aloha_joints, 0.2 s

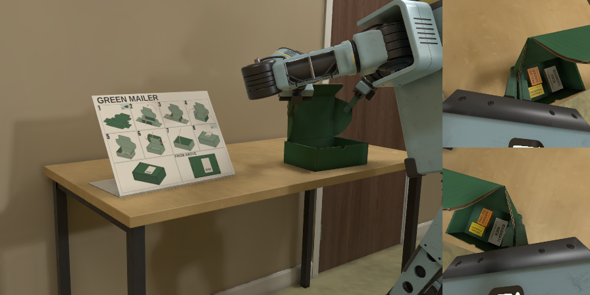R joints 104 48 -93 118 59 -59 48, 519 -139 189, 49 30 -82, 50 -87 -1, 2. L joints 86 46 -71 117 55 -70 40, 525 140 190, 50 -30 -81, -49 -87 1, 2. Torso joints 469. Base. Camera -760 1293 379, 82 -55 -18, -55 -83 1
[1.494, 0.802, -1.248, 2.039, 0.961, -1.224, 0.702, 0.02, 1.808, 0.834, -1.632, 2.053, 1.028, -1.035, 0.843, 0.02, 0.469, 0.000, 0.000, 0.000]

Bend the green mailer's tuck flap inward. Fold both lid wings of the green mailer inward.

[1.494, 0.692, -1.268, 2.074, 0.788, -1.443, 1.043, 0.00, 1.786, 0.729, -1.616, 2.092, 0.866, -1.255, 1.209, 0.00, 0.469, 0.000, 0.000, 0.000]
